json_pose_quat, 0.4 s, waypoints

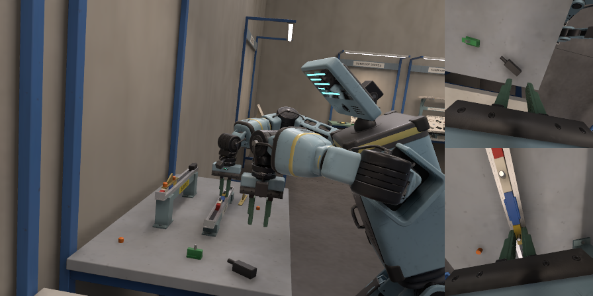R 581 -162 67, 0 -1 -100, 100 0 0, 13. L 421 358 153, 0 0 -100, -100 1 0, 30. Base. Camera 398 1369 501, 13 -98 -16, -98 -15 10
{"right": {"position": [0.581, -0.162, 0.067], "rotation": [0.004, 0.708, 0.707, -0.003], "gripper": 0.013}, "left": {"position": [0.421, 0.358, 0.153], "rotation": [0.002, -0.705, 0.709, 0.000], "gripper": 0.030}, "base": [0.000, 0.000, 0.000]}

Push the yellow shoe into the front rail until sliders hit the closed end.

{"right": {"position": [0.583, -0.049, 0.066], "rotation": [0.004, 0.707, 0.707, -0.001], "gripper": 0.000}}
